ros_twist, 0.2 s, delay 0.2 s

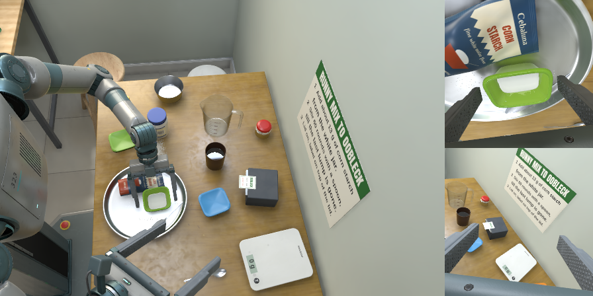R 474 -269 539, 71 50 -50, 67 -70 24, 128. L 396 43 33, 1 -56 -83, 100 2 0, 123. Base. Camera 470 -450 1237, 14 48 -87, 98 -19 6

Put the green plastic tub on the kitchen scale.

right_twist: {linear: {x: 0.000, y: 0.000, z: 0.000}, angular: {x: 0.00, y: 0.00, z: 0.00}}
right_gripper: {position: 0.128}
left_twist: {linear: {x: 0.000, y: 0.000, z: 0.000}, angular: {x: 0.00, y: 0.00, z: 0.00}}
left_gripper: {position: 0.123}
cmd_vel: {linear: {x: 0.000, y: 0.000}, angular: {z: 0.00}}
